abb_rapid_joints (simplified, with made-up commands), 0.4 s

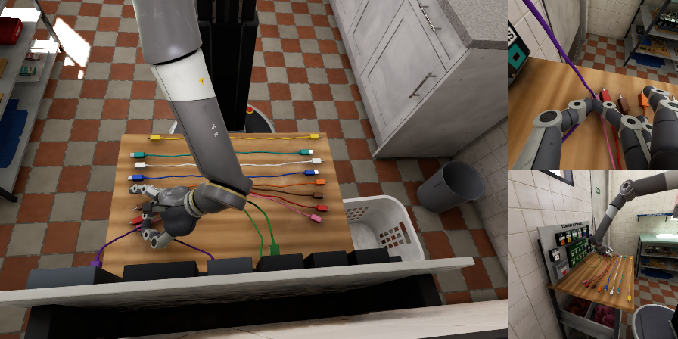R joints 27 85 28 77 103 -78 76, 620 -270 834, -3 -70 -71, -100 -4 8, 0, tips 0 -12 175, 30 95 176, 0 4 177, -30 95 176. Torso joints 969. Camera 863 -120 1565, -45 17 -88, 16 98 11
MoveAbsJ [27.3,85.2,27.5,77.4,102.5,-78.3,76.1], v10, fine, tool0;
g_MoveTo 0.0;
Set_thumb [0.0,-12.4,175.4];
Set_index [30.3,94.7,175.9];
Set_middle [0.0,3.9,176.5];
Set_ring [-30.3,94.7,175.9];
Set_torso [968.8];

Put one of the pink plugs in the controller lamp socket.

MoveAbsJ [26.3,86.6,27.7,74.1,103.8,-78.7,74.2], v40, fine, tool0;
Set_thumb [0.0,6.3,166.2];
Set_index [30.3,95.0,175.7];
Set_middle [0.0,-22.3,161.6];
Set_ring [-30.3,95.0,175.7];
